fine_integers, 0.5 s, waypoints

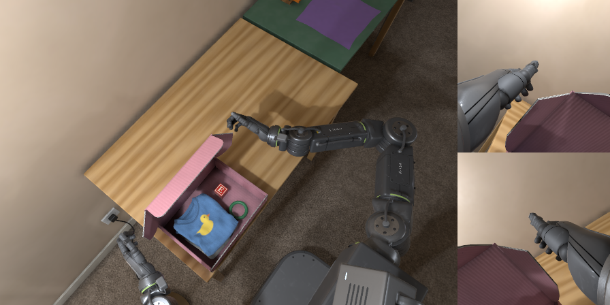R 568 -196 243, 51 84 -18, 86 -50 10, 0, tips 54 81 67, 19 68 88, 4 71 93, -11 68 90, -27 60 79. L 574 169 243, 50 -85 -18, -87 -48 -11, 0, tips 54 -80 67, 20 -68 88, 4 -71 94, -11 -66 89, -27 -58 77. Base. Camera 275 125 1116, 27 -29 -92, -78 -62 -4
56780,-19608,24334,-17361,-11001,-15375,0,5397,8078,6682,1945,6796,8811,384,7107,9293,-1144,6769,9013,-2711,6016,7853,57449,16936,24313,17235,-11207,15271,0,5388,-8012,6689,1980,-6787,8801,381,-7057,9358,-1127,-6632,8896,-2654,-5766,7658,0,0,0

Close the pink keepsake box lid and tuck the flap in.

60372,-19196,24147,-17123,-10277,-16184,60,5412,8104,6654,1944,6776,8804,380,7079,9285,-1120,6533,8887,-2626,5774,7706,60838,16593,24146,16988,-10422,16140,0,5379,-8016,6646,1984,-6792,8796,378,-7041,9354,-1141,-6706,8969,-2672,-5813,7703,7,-16,1
